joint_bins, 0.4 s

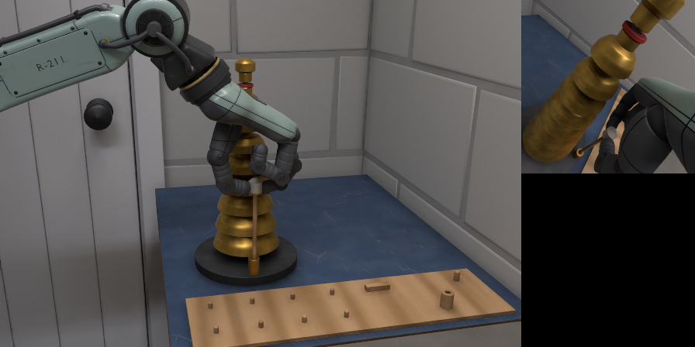R joints 14 4 104 8 -73 -14, 595 -76 133, -1 0 -100, 100 0 -1, 5, tips 22 38 128, 24 71 131, 8 54 76, -14 52 67. Torso joints 837. Base. Camera 411 -748 400, 26 91 -32, 96 -27 0

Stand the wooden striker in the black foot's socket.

137 131 129 133 123 120 19 128 125 128 127 131 129 128 128 128 128 128 128 128 128 128 128
